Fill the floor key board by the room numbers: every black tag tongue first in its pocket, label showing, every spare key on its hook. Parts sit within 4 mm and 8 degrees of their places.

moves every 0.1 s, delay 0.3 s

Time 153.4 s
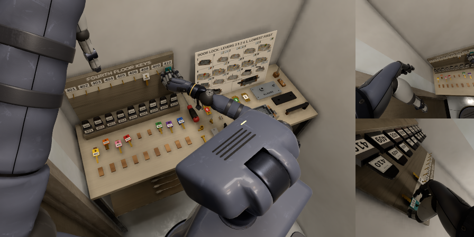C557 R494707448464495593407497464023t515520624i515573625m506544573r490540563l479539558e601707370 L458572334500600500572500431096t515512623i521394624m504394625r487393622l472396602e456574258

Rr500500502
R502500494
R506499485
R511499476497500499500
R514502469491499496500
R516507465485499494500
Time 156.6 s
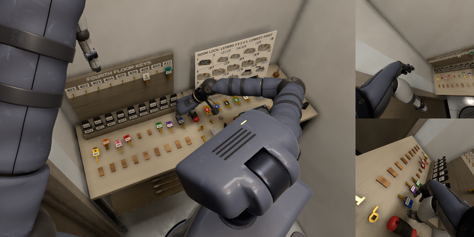C557 R512748415493598516407500462023t515520624i515573625m506543574r490540566l478539560e605672393 L458572334500600500572500431096t515512623i521394624m504394625r487393622l472396602e456574258

R496519500
R499510500
hold
hold
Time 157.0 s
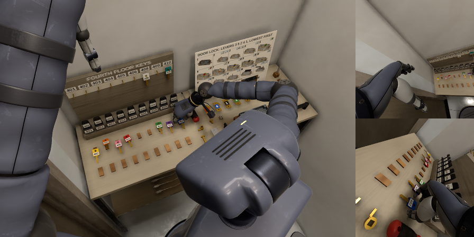C557 R508757416494598516408501462023t515520624i515573625m506543574r490540566l478539560e600677394 L458572334500600500572500431096t515512623i521394624m504394625r487393622l472396602e456574258

hold
Rt500504500i500497500
Rt500505500i500496500
Ri500496500
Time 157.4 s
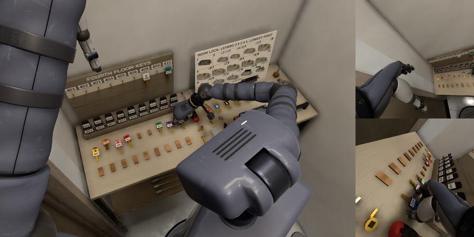C557 R509758415494598516408500462023t515520624i515573625m506543574r490540566l478539560e600678394 L458572334500600500572500431096t515512623i521394624m504394625r487393622l472396602e456574258

Rt500504500i500496500
Rt500504500i500496500
Rt500504500i500496500
Rt500499500i499500500
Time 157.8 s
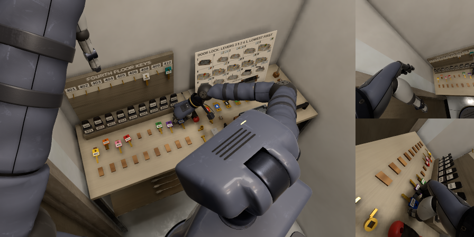C557 R508758415494598516408500462016t515525624i515569625m506543574r490540566l478539560e600678394 L458572334500600500572500431096t515512623i521394624m504394625r487393622l472396602e456574258

Rt500504499i500496499r500500499l501500499
R499498500t500507498i501493498m500500497r500500497l501500497
R499487500
R495475499502500501500m500500497r500500497
R480471495508500503500m500500497r500500497l500500498
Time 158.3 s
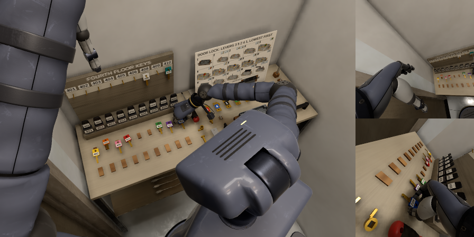C557 R508758415494598516408500462013t515527624i515567625m506543574r490540565l479539559e600678394 L458572334500600500572500431096t515512623i521394624m504394625r487393622l472396602e456574258

R464472490513500506500m500500497l500500498
R452473487518500508500m500500497r500500497l501501498
R445474486520500509500m500500497l501501498
R443474485521500509500
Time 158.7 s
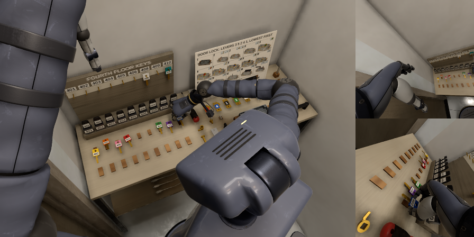C557 R503748415491597524408501462012t515528624i515567625m507543569r490540561l479539556e600675395 L458572334500600500572500431096t515512623i521394624m504394625r487393622l472396602e456574258

R443474485522500509500m500501498r500501498l500501498
R443475486522501509500
R444475486522501509500
R444476486522500509500t501506499m500500499r500502499
